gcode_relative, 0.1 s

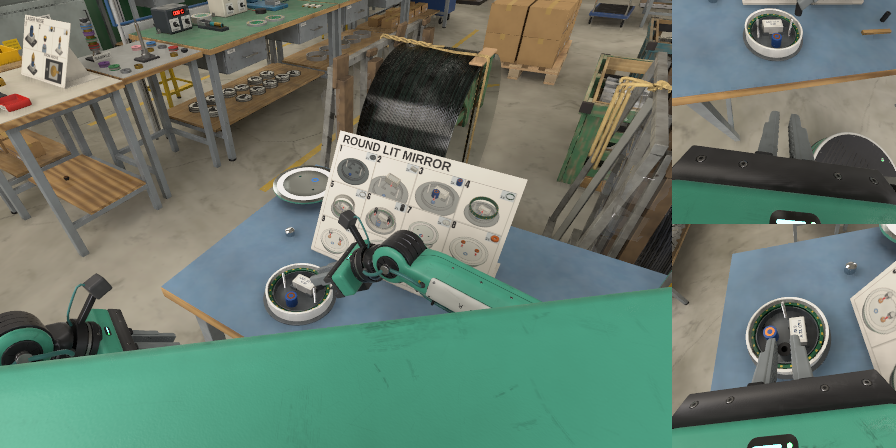R 640 -59 94, 47 63 -62, 80 -60 0, 16. L 496 206 123, 37 -64 -67, -86 -50 0, 13. Base. Camera 83 -36 686, 77 -8 -63, -12 -99 -2

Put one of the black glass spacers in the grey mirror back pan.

T1 G91 G1 X1.0 Y1.9 Z-0.5 A0.0 B0.0 C0.0 S0.2
